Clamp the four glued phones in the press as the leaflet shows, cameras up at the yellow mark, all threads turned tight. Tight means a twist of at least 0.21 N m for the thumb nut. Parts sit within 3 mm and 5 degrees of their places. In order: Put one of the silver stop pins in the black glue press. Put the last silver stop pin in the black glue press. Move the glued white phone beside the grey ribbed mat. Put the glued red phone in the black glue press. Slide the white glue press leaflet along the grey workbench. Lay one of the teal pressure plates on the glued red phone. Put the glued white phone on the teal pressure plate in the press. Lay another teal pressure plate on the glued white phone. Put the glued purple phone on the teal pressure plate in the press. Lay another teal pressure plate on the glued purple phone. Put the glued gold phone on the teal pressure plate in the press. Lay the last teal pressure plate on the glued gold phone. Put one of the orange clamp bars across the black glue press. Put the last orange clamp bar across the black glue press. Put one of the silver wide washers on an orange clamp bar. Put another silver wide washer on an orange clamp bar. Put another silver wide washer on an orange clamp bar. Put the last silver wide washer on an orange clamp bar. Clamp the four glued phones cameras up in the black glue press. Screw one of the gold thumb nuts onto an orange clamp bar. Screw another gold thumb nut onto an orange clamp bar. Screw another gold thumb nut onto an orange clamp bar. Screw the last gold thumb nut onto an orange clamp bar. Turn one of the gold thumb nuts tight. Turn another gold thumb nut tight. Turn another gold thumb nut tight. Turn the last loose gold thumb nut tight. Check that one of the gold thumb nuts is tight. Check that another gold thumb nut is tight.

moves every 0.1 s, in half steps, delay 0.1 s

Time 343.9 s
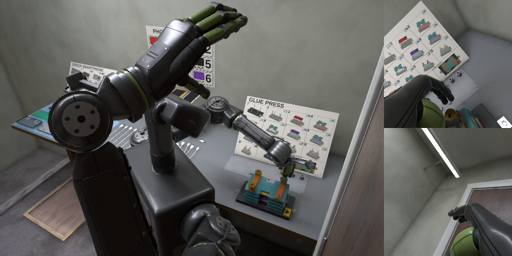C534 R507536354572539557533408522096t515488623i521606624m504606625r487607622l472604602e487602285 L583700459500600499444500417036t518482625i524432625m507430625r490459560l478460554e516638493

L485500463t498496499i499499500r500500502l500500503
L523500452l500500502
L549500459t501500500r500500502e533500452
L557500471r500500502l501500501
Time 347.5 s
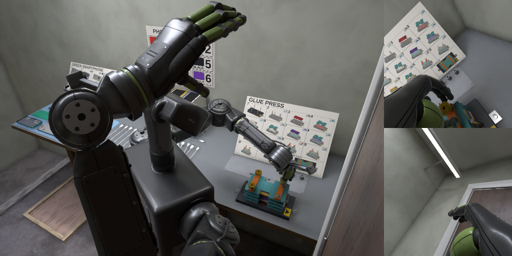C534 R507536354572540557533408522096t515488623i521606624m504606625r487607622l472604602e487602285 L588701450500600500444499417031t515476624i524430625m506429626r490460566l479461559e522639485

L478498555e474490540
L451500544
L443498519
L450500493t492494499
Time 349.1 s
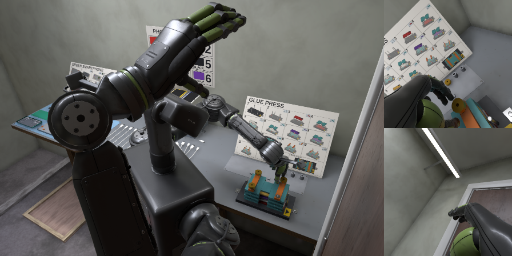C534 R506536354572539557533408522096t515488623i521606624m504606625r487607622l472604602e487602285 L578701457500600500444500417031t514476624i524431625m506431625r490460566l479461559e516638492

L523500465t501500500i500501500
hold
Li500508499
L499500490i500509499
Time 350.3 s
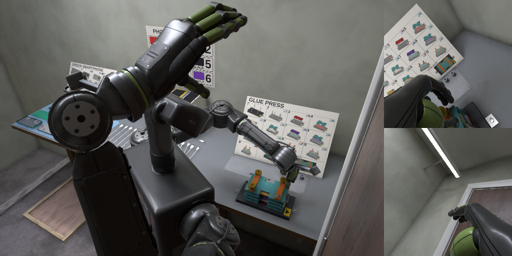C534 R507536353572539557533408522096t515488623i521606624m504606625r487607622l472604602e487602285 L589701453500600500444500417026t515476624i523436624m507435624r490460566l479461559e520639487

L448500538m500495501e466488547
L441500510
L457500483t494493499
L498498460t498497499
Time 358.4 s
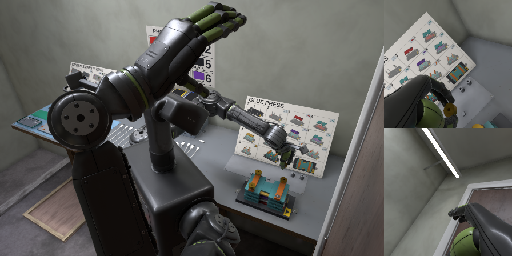C534 R507536354572539557533408522096t515488623i521606624m504606625r487607622l472604602e488601284 L584691462501600500433501425021t515472624i523437625m506436625r490458556l478459551e513632497

L454470392498514501500
L456472391498514501500
L461498410500512503500
L475538442501510502500t500491498i500504499l500499500e522514471
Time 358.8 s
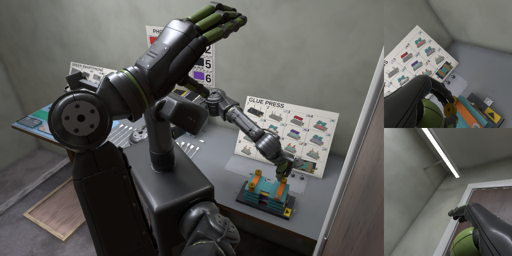C534 R507536353572539557533408522096t515488623i521606624m504606625r487607622l472604602e488601284 L575686440500600500426500433021t515472624i523437625m506436626r490457556l478459551e518630489

L488560473t499492498i500503499m500506498e514526486
L495556494e509528492
L498536501497500500500m500505498l501500500
hold
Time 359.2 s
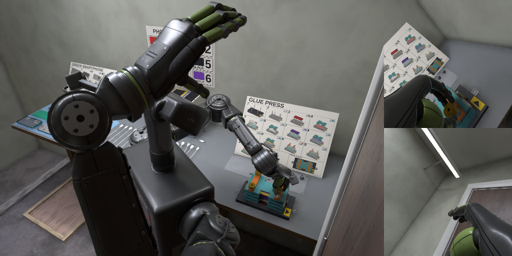C534 R507536354572540557533408522096t515488623i521606624m504606625r487607622l472604602e487601284 L574697436500600500425500434021t514472624i524438625m506436626r490457556l478458551e520635487

hold
hold
L500500500503500500500
L500502500507500502500
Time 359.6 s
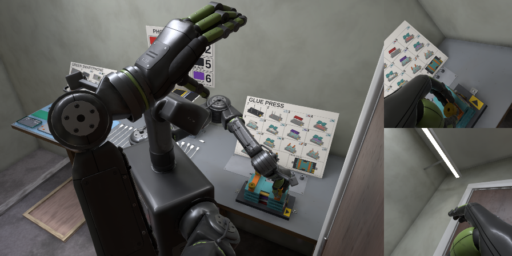C534 R507536354572539557533408522096t515488623i521606624m504606625r487607622l472604602e488601284 L574698436500600500425500434021t514472624i524438625m506435626r490457556l478458551e520635486

L500504500
L500502500503500500500
L498504501
L500508503
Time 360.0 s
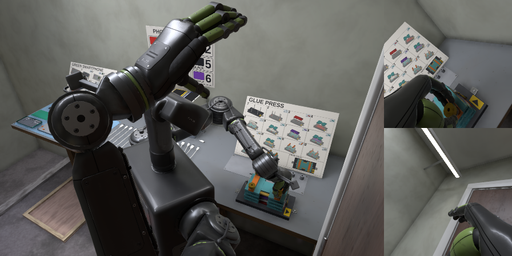C534 R507536354572539557533408522096t515488623i521606624m504606625r487607622l472604602e488601284 L574699436499600504425502434021t514472624i524438625m506435626r490457556l478458551e521636485

L498510501
L498506501
hold
hold
L498500504497500500500t501495499i499502500m500504499
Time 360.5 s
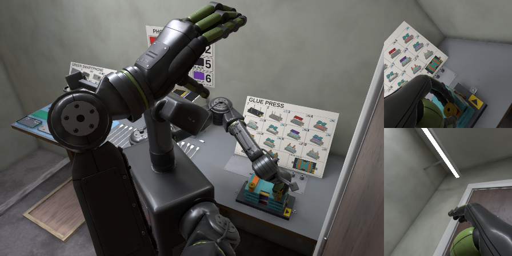C534 R507536354572539557533408522096t515488623i521606624m504606625r487607622l472604602e488601284 L574700436500600503425502434021t514472624i524437625m506436625r490457556l478458551e521636485

L497500505493500498500t500499500i500501500m500501500
L486500514t500502500i500499500m500498500
L478500524497500500500t500504500i500496500m500496500
L471500522m500495500
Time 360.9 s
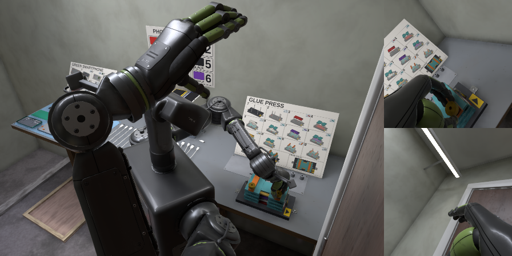C534 R507536354572539557533408522096t515488623i521606624m504606625r487607622l472604602e488601284 L572700438500600500425500434025t514474624i524434626m506434625r490457556l478458551e519637489

L471498509
L490498479t500501500i500500499e510492484
L517498455
L539498447
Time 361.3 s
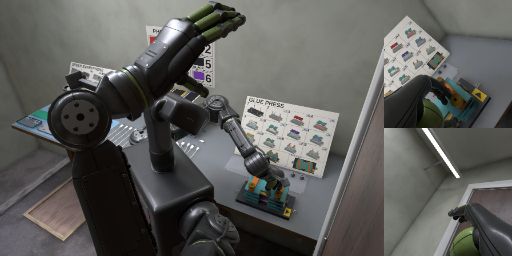C534 R507536354572539557533408522096t515488623i521606624m504606625r487607622l472604602e488602284 L570700436501600500425501434034t514477624i524425626m506431626r490457556l478458551e520636487

L548498455i500509498
L542498491i500506499
L524498535i500500501m500504499r500500501
L493498558i500498501m500501500r500501502l500500503
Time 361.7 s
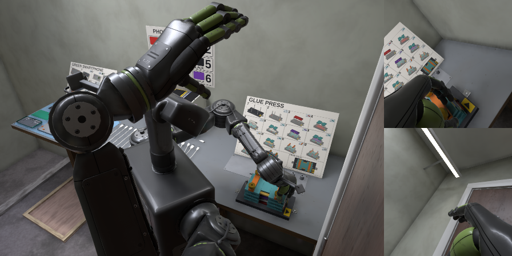C534 R507536353572539558533408522096t515488623i521606624m504606625r487607622l472604602e487602284 L578700434500600500425500434030t514477624i524433625m506430626r490457556l478458551e522637483

L464500556i500497501r500502506l501502505
L449500532t497498500r500501504l500501503e475488536
L450500505t494493499r500500503l500500502
L477500470r500500502l500500502
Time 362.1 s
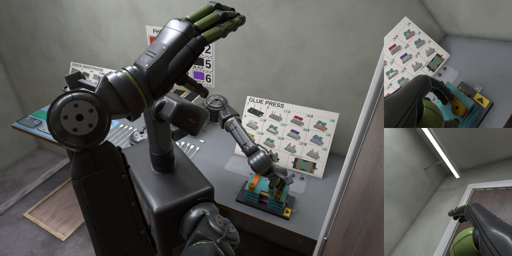C534 R506536354572539557533408522096t515488623i521606624m504606625r487607622l472604602e487601284 L569700440501600500425501434031t515477625i524431626m506431626r490459561l478459555e517636491

L512500449t500499500m501500500
L538498445r500500502
L548500457i500507499r500500502l500500501
L540500492m501505498r500500502l500501501
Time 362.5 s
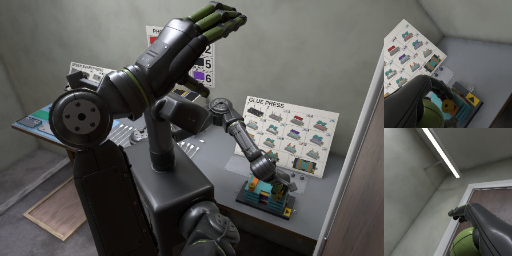C534 R507536354572540557533408522096t515488623i521606624m504606625r487607622l472604602e488601284 L575701431500600500425500434032t515476624i524430626m506428626r490459563l478459557e523638482

L524498535i500501500
L493498558i500499500r500501501e475490542
L464498556r500501501l501500501
L449500532l501500501
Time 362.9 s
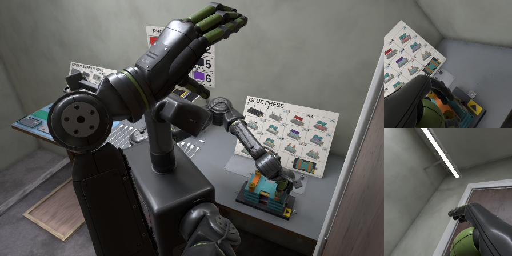C534 R507536353572539557533408522096t515488623i521606624m504606625r487607622l472604602e487601284 L575700439500600500424500435036t521482625i524430626m507431625r490460565l478460558e519636488

L448500507t492494499r500500501
L476500471l500501501
L512500449t500499500
L539500447t501500500
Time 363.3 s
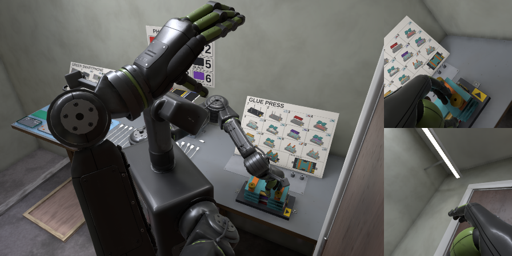C534 R507536354572539557533408522096t515488623i521606624m504606625r487607622l472604602e488601284 L570701436501600500425501434034t514476624i524424626m507431625r490460566l479461559e520637487

L548500457i500507499e527502454
L540498492m500505499e510496481
L524498535i500501500
L493498558
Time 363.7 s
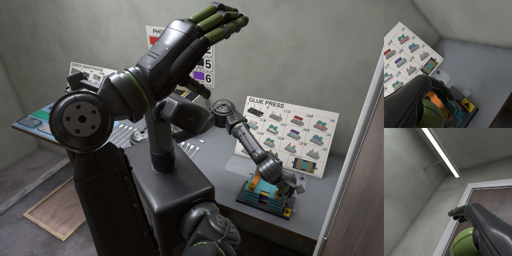C534 R507536353572539558533408522096t515488623i521606624m504606625r487607622l472604602e488601284 L578701434500600500425500434030t515476624i524431625m506430625r490460566l478461560e522637483

L465498555
L449500532
L448500507t492494499
L477500470t497496499e513498481
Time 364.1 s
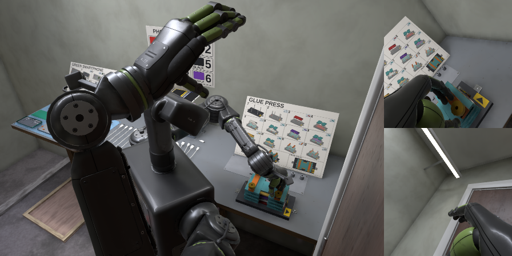C534 R506536354572539557533408522096t515488623i521606624m504606625r487607622l472604602e487601284 L569701440501600500425500434032t515477625i524430626m506430625r490460566l478461560e517637491

L512500449t500499500e530494454
L539498447e533502446
L548500457e527506454
L539498494i500503499
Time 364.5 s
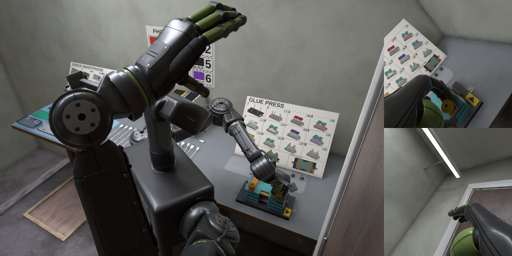C534 R507536354572540557533408522096t515488623i521606624m504606625r487607622l472604602e488601284 L575701431500600500425500434032t515476624i524430626m506428626r490460566l478461560e523637482

L522498536
L492498556
L465500555i500499500
L449500532
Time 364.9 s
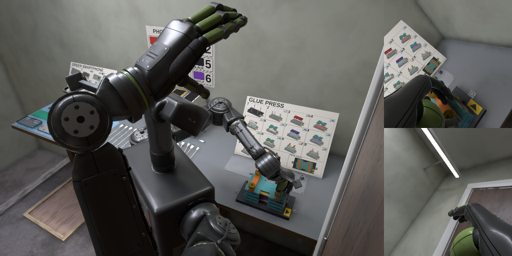C534 R507536354572539557533408522096t515488623i521606624m504606625r487607622l472604602e487601284 L575701439500600500424500435036t521481625i524431625m506430625r490460566l478461560e519637489

L450500505t493494499
L477500470e513498481
L512500449e530494454
L539498447t501500500
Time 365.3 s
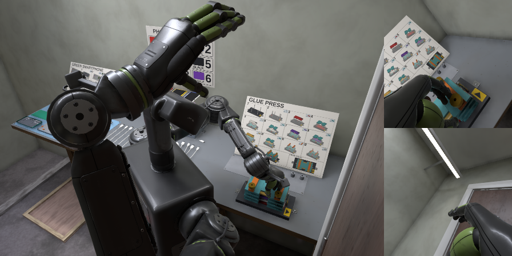C534 R507536354572539557533408522096t515488623i521606624m504606625r487607622l472604602e488601284 L570701436501600500425501434034t514476624i524424626m506430625r490460566l478461560e520637487

L548500457i500507499
L540498492i500504500
L524498535i500501500
L493498558
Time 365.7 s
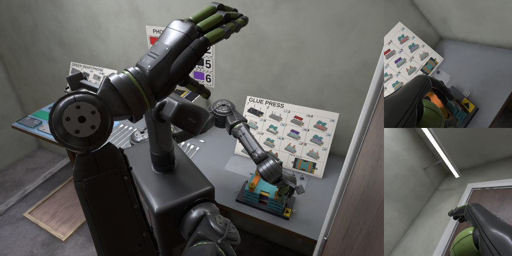C534 R507536353572539558533408522096t515488623i521606624m504606625r487607622l472604602e488601284 L578701434500600500425500434030t515476624i524431625m506430625r490460566l478461560e522637483

L464500556
L449500532
L448500507t492494499e489490515
L477500470
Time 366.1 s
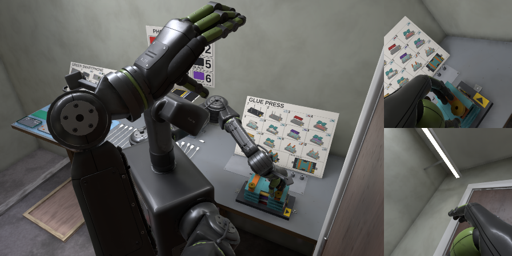C534 R506536354572539557533408522096t515488623i521606624m504606625r487607622l472604602e487601284 L569701440501600500425500434031t516477625i524431625m506430625r490460566l478461560e517637491

L512500449t499499500
L538500445
L548500457
L540498492t501500500i500504500
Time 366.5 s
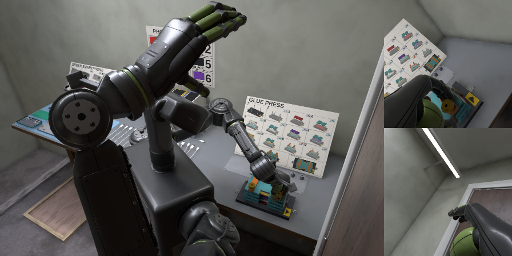C534 R507536354572540557533408522096t515488623i521606624m504606625r487607622l472604602e488601284 L575701431500600500425500434032t514476624i524430625m506428626r490460566l478461560e523638482

L522498536i500501500
L492500556
L465500555i500499500e469492550
L449500532e475490536
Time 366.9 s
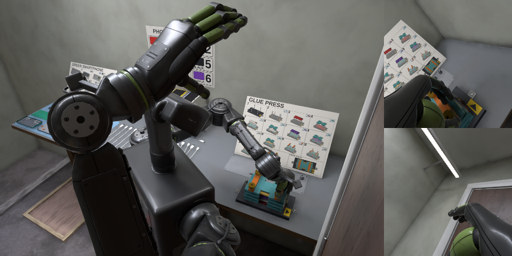C534 R507536354572539557533408522096t515488623i521606624m504606625r487607622l472604602e487601284 L575701439500600499424500435036t521481625i524431625m506430625r490460566l478461560e519637489

L448500507t492494499e489492515
L477500470
L509500451t499499500
L513498460t501500500
